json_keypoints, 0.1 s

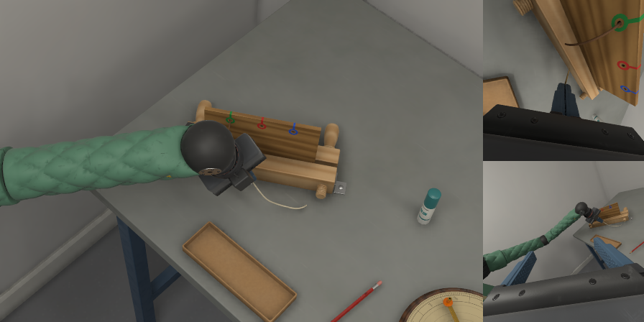R 613 -168 1210, 22 96 -17, 89 -27 -37, 110. L 943 268 912, 46 1 -89, 88 -15 45, 0. Camera 386 -317 2165, 38 41 -83, 77 -64 3
{"right": {"points": [586.5, -282.8, 1230.7, 555.4, -150.0, 1233.8, 670.8, -185.4, 1185.6]}, "left": {"points": [887.6, 266.2, 1018.5, 951.7, 266.2, 916.5, 933.9, 269.3, 907.3]}}

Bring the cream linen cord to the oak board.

{"right": {"points": [586.4, -282.9, 1230.7, 555.3, -150.0, 1233.8, 670.7, -185.5, 1185.6]}, "left": {"points": [888.9, 256.0, 1037.9, 958.4, 253.5, 939.5, 941.7, 260.4, 929.7]}}
